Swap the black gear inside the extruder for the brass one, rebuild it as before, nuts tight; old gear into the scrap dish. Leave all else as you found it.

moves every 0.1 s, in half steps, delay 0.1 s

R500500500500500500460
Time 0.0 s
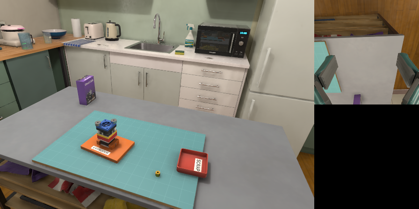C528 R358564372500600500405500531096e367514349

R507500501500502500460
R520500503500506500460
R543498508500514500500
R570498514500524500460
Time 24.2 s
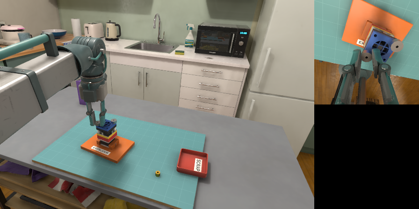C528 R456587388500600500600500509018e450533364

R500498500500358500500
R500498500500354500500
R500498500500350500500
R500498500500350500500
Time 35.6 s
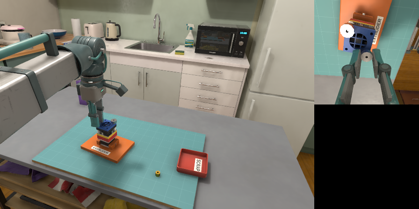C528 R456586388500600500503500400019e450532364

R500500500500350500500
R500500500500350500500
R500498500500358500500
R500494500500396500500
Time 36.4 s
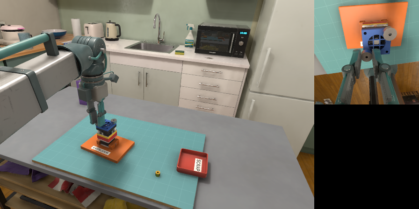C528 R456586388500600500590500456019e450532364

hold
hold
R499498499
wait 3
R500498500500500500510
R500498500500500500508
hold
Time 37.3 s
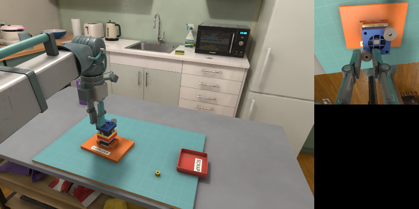C528 R456586388500600500590500456019e450532364

hold
R500500500500518500500
R500498500500560500500
R500496500500602500500
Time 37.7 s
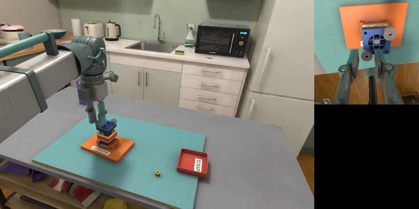C528 R456586388500600500588500452027e450532364

R500496500500632500500
R500498500500644500500
R500502500500648500500
R500502500500650500500
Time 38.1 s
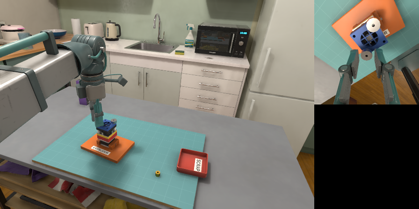C528 R456585388500600500536500407027e450532364

R500504500500650500500
R500502500500650500500
R500502500500650500500
R500502500500634500500
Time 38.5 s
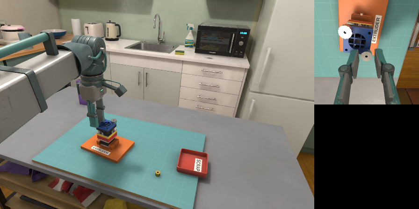C528 R456586388500600500455500411027e450532364

R500502500500592500500
hold
hold
hold
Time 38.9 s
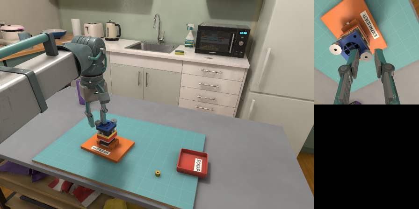C528 R456586388500600500418500442027e450532364

hold
hold
R500500500500500500487
hold
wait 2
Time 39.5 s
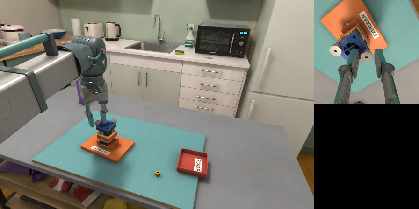C528 R456586388500600500417500444027e450532364

hold
hold
R500500500500496500500
R500500500500462500495
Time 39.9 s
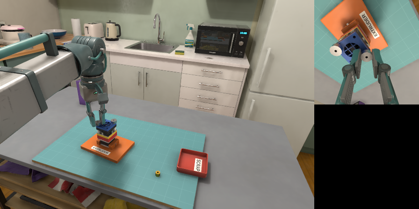C528 R456586388500600500417500444018e450532364

R500500500500418500500
R500500500500380500500
R500500500500360500500
R500500500500352500500
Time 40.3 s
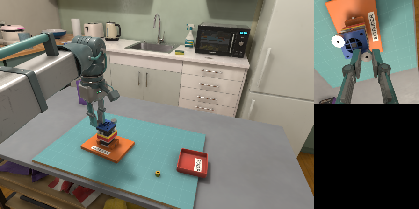C528 R456586388500600500449500414018e450532364

R500500500500350500500
R500500500500350500500
R500500500500350500500
R500500500500350500500
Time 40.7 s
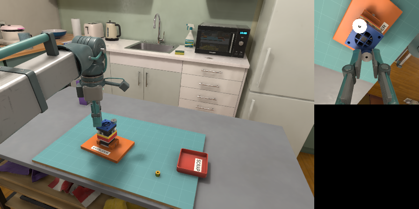C528 R456586388500600500539500408018e450532364

R500500500500352500500
R500496500500388500500
R500492500500432500500
R500490500
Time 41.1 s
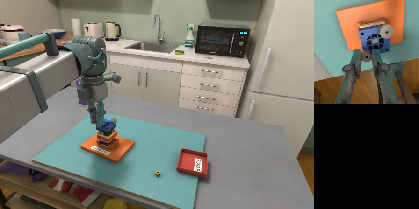C528 R456586388500600500588500452018e450532364

hold
hold
hold
hold
R499500499
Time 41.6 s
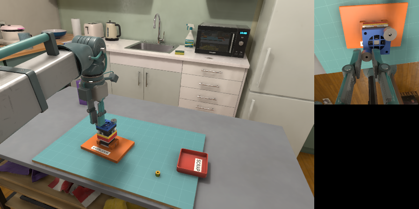C528 R456586388500600499590500456018e450532364

hold
hold
hold
R500500500500500500510
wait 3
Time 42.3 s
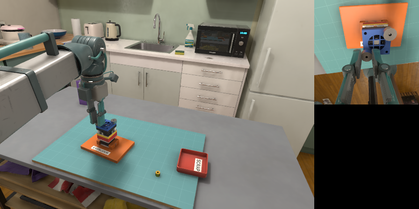C528 R456586388500600500590500456018e450532364

hold
hold
R500500500500510500500
R500496500500552500500
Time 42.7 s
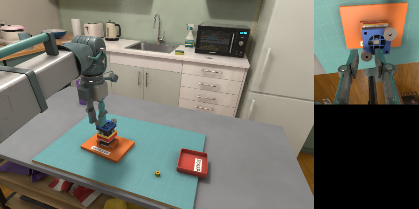C528 R456586388500600500589500455028e450532364

R500494500500596500500
R500496500500628500500
R500498500500642500500
R500502500500648500500
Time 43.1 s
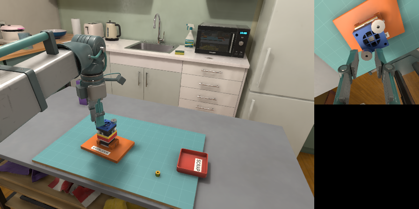C528 R456585388500600500549500413028e450531364

R500502500500650500500
R500504500500650500500
R500502500500650500500
R500502500500650500500
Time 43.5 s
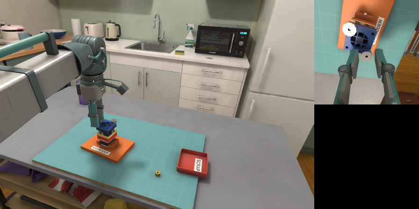C528 R456586388500600500468500405028e450532364

R500502500500640500500
R500502500500600500500
hold
hold
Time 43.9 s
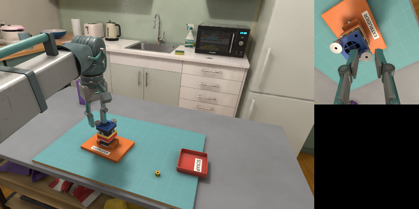C528 R456586388500600500420500439028e450532364

hold
hold
R500500500500500500486
hold
hold
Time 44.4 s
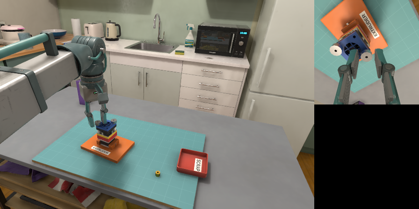C528 R456586388500600500417500444028e450532364

hold
hold
hold
R500500500500500500493
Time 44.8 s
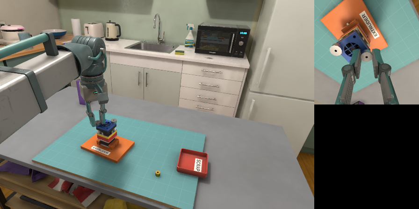C528 R456586388500600500417500444019e450532364

R500500500500472500504
R500500500500426500500
R500500500500386500500
R500500500500364500500
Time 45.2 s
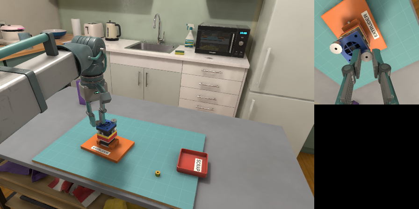C528 R456586388500600500432500427019e450532364

R500500500500354500500
R500500500500352500500
R500500500500350500500
R500500500500350500500
